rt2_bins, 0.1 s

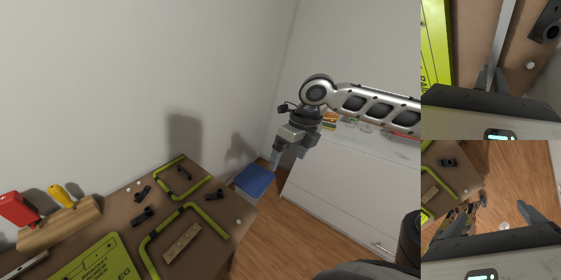R 310 -389 272, 0 0 -100, 0 -100 0, 110. L 442 493 25, 0 1 -100, 93 36 1, 15. Base. Head -25 34. Camera 121 -38 560, 75 -36 -55, -43 -90 0

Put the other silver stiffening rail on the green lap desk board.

0 128 128 128 128 128 128 0 120 116 136 128 128 129 255 128 128 128 128 128
